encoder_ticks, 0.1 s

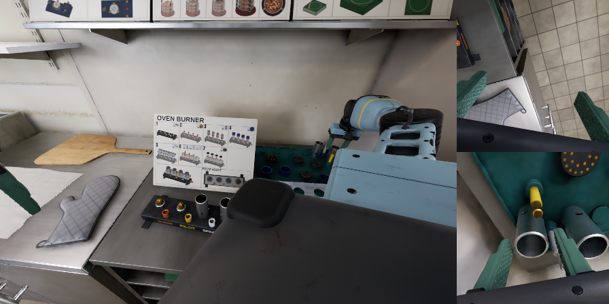R joints 96 106 -102 41 109 -68 3, 75 -903 87, 6 -16 -99, 94 34 0, 52. L joints 143 16 -99 90 -57 91 -108, 431 31 340, 0 0 -100, 0 100 0, 110. Torso joints 471. Base. Head -55 36. Camera 120 -72 536, 46 -66 -59, -82 -57 0
3141,3258,891,2518,3293,1276,2078,52,3673,2229,919,3073,1403,3086,817,110,471,0,0,2048,1422,2458

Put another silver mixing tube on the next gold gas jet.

3154,3252,856,2512,3310,1291,2073,52,3673,2229,919,3073,1403,3086,817,110,471,0,0,2048,1423,2458
